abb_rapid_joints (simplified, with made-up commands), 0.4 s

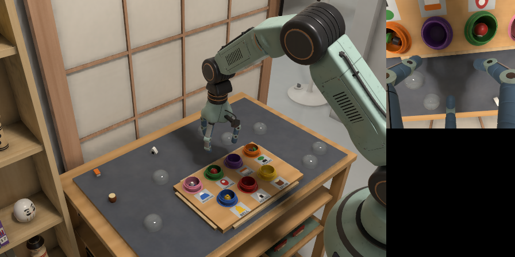R joints 84 35 95 15 49 -59, 32 -533 90, 1 0 -100, 82 -57 1, 91, tips 0 -59 147, 43 25 147, -45 26 147. Torso joints 160. Base. Camera 727 209 861, -51 -63 -58, -78 63 0
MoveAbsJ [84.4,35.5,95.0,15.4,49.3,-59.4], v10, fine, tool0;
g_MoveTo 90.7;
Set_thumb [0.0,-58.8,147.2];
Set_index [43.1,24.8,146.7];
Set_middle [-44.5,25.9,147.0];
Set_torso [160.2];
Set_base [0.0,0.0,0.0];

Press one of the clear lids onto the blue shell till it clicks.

MoveAbsJ [91.8,41.5,88.1,14.6,51.6,-62.3], v300, fine, tool0;
g_MoveTo 68.5;
Set_thumb [0.0,-44.2,147.2];
Set_index [34.7,20.2,146.7];
Set_middle [-35.2,20.3,147.0];
